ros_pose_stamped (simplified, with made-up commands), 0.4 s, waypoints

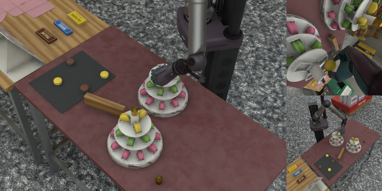R 340 299 209, 23 -86 -46, 76 46 -47, 21, tips 15 22 124, 14 71 125, 6 45 63, -10 43 56, -22 41 51. Base. Camera 665 1454 1439, -15 -64 -75, -98 22 1
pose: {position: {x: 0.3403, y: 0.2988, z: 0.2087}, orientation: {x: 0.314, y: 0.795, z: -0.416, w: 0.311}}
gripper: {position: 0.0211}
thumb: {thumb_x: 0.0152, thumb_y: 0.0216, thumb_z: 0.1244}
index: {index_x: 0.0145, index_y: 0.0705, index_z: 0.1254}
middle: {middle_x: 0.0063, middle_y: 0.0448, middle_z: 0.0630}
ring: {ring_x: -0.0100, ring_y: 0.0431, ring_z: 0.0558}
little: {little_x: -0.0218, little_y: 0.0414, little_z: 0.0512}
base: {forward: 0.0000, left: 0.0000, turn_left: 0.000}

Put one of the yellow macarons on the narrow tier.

pose: {position: {x: 0.3323, y: 0.3016, z: 0.2079}, orientation: {x: 0.284, y: 0.795, z: -0.437, w: 0.310}}
gripper: {position: 0.0060}
thumb: {thumb_x: 0.0142, thumb_y: 0.0346, thumb_z: 0.1214}
index: {index_x: 0.0162, index_y: 0.0579, index_z: 0.1225}
middle: {middle_x: 0.0063, middle_y: 0.0448, middle_z: 0.0629}
ring: {ring_x: -0.0102, ring_y: 0.0434, ring_z: 0.0555}
little: {little_x: -0.0212, little_y: 0.0408, little_z: 0.0513}
base: {forward: 0.0001, left: -0.0001, turn_left: 0.000}
